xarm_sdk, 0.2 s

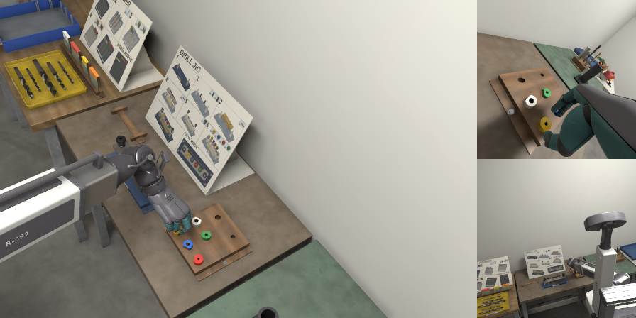R 599 154 64, 0 0 -100, 49 -87 0, 36, tips 15 22 122, 24 73 123, 6 73 123, -8 32 78, -18 32 71. Base. Camera 361 -523 1093, 36 59 -72, 89 -44 9
arm.set_servo_cartesian([599.4, 153.6, 63.6, -180.0, 0.0, 29.2])
arm.set_gripper_position(333)
arm.move_thumb(14.8, 21.6, 121.7)
arm.move_index(23.9, 72.9, 123.4)
arm.move_middle(6.4, 73.0, 122.9)
arm.move_ring(-8.4, 31.7, 78.3)
arm.move_little(-18.4, 32.3, 70.6)
base.move(0.0, 0.0, 0.0)

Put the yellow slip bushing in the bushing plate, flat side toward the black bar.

arm.set_servo_cartesian([600.9, 154.2, 52.6, -180.0, 0.0, 29.2])
arm.set_gripper_position(330)
arm.move_thumb(14.9, 21.5, 121.8)
arm.move_ring(-8.4, 31.0, 77.3)
arm.move_little(-18.2, 32.5, 71.1)
